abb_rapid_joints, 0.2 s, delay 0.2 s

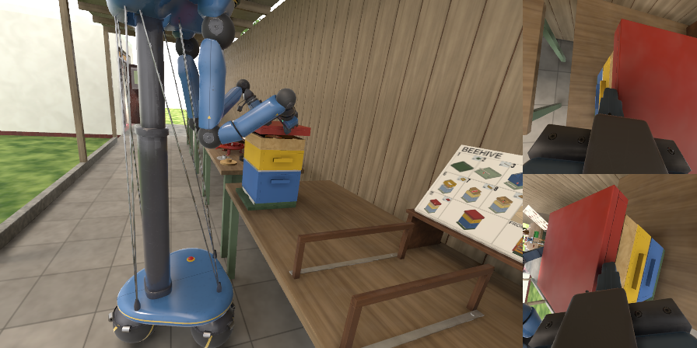R joints 29 -8 136 52 -102 -7, 429 -210 1107, 54 58 -61, 23 -80 -56, 0. L joints -9 3 135 12 -103 2, 486 103 1114, 51 -29 -81, -29 -95 15, 0. Torso joints 779. Base. Camera -244 -1115 1227, 50 82 -29, 86 -50 9
T_ROB_R: MoveAbsJ [28.6,-8.3,135.7,52.0,-102.1,-7.3], vmax, fine, tool0;
T_ROB_R: g_MoveTo 0.0;
T_ROB_L: MoveAbsJ [-9.4,2.8,135.2,11.9,-103.3,1.7], vmax, fine, tool0;
T_ROB_L: g_MoveTo 0.0;
Set_torso [779.3];
Set_base [0.0,0.0,0.0];

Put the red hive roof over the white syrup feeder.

T_ROB_R: MoveAbsJ [28.3,-10.5,132.6,52.9,-98.9,-11.1], vmax, fine, tool0;
T_ROB_L: MoveAbsJ [-9.9,0.7,133.7,12.5,-99.7,0.9], vmax, fine, tool0;
Set_base [0.1,0.0,0.0];
